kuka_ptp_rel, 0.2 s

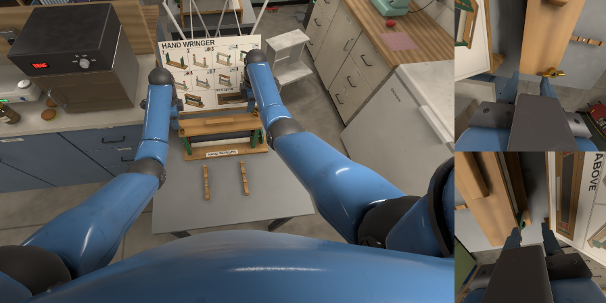R joints -4 47 48 0 -95 -87, 689 -176 233, 0 0 -100, 100 1 0, 46. L joints -8 36 68 0 -104 -83, 634 142 233, 0 0 -100, -100 0 0, 46. Torso joints 823. Base. Head -7 62. Camera 94 -7 930, 47 -6 -88, -12 -99 0

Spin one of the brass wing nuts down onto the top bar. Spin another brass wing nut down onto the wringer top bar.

R: PTP_REL {A1 1.99, A2 0.98, A3 -1.93, A4 0.05, A5 0.97, A6 -1.99}
R: GRIP(45.9)
L: PTP_REL {A1 -2.06, A2 1.45, A3 -2.65, A4 -0.05, A5 1.22, A6 2.05}
L: GRIP(45.5)
SET_base({forward 0.3, left 0.1, turn_left 0.04})
